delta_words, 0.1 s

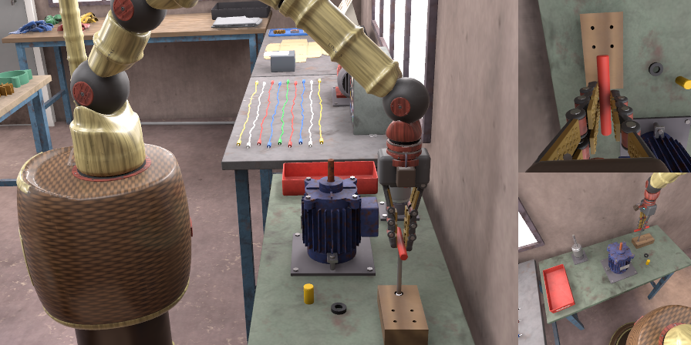R 243 627 1130, 0 100 0, -100 0 8, 13. Base. Camera 796, -2 39 92, 100 5 0

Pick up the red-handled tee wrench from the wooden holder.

R up 5 cw 1 close 13 B500500500
